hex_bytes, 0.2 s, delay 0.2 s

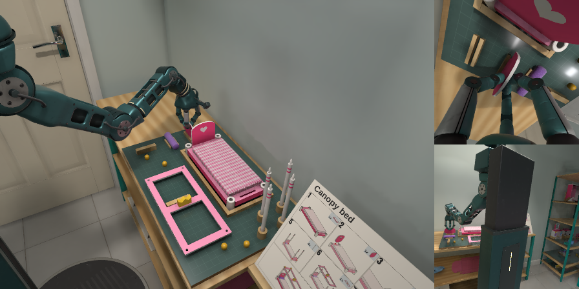R -105 706 1016, 0 100 0, -87 0 -50, 2, tips 0 -13 152, 6 4 151, -6 4 151. Base. Camera 790, 1 62 78, 100 -2 0

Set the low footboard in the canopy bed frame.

8008005C6800800800FFF8007EE80F80D80680D7E7806814800800800
